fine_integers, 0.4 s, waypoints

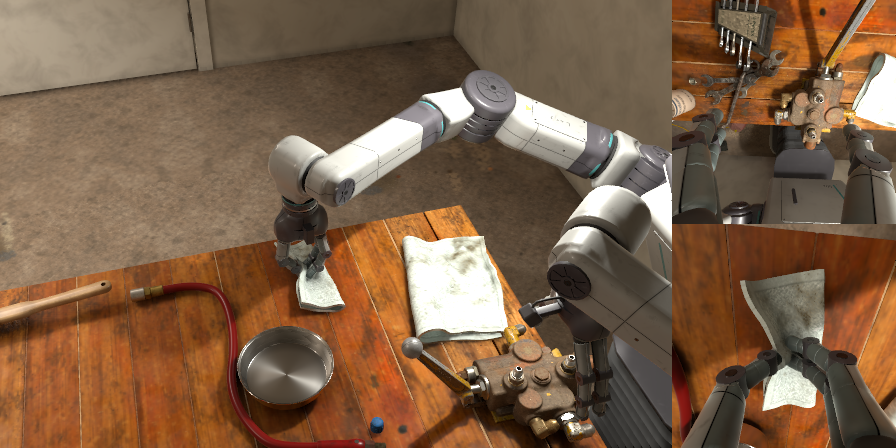R 804 -284 889, 0 0 -100, -99 -13 0, 0, tips 0 -5 145, 12 9 146, -12 9 146. L 551 129 1063, 0 0 -100, 0 -100 0, 126, tips 0 75 145, 12 -74 147, -12 -74 147. Camera 994 623 1853, -20 -71 -68, -96 27 0
80417,-28407,88887,-23582,20699,48,0,0,-456,14542,1151,910,14621,-1151,876,14628,55074,12935,106265,-31400,-11,33,12610,0,7514,14545,1152,-7404,14655,-1151,-7405,14655

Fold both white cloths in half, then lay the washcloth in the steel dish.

80342,-28147,91876,-22851,20041,-1348,0,0,2178,12878,1151,-1129,13643,-1151,-1250,13580,54999,12900,106291,-31406,-10,11,12610,0,7514,14545,1152,-7404,14655,-1151,-7405,14655
